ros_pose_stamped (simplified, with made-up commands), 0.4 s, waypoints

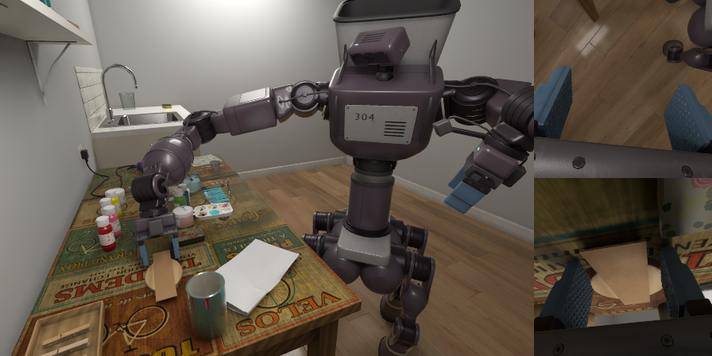R 698 -462 21, 29 30 -91, -70 71 1, 62. L 548 165 224, -9 -41 -91, -97 23 0, 84. Camera 1144 13 450, -86 -36 -35, -38 93 -2
right_pose: {position: {x: 0.6978, y: -0.4619, z: 0.0206}, orientation: {x: -0.372, y: 0.903, z: 0.085, w: 0.198}}
right_gripper: {position: 0.0620}
left_pose: {position: {x: 0.5476, y: 0.1654, z: 0.2235}, orientation: {x: 0.607, y: -0.764, z: 0.136, w: 0.169}}
left_gripper: {position: 0.0836}

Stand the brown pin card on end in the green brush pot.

right_pose: {position: {x: 0.6987, y: -0.4621, z: 0.0200}, orientation: {x: -0.377, y: 0.901, z: 0.083, w: 0.199}}
right_gripper: {position: 0.0390}
left_pose: {position: {x: 0.5476, y: 0.1652, z: 0.2236}, orientation: {x: 0.608, y: -0.765, z: 0.133, w: 0.168}}
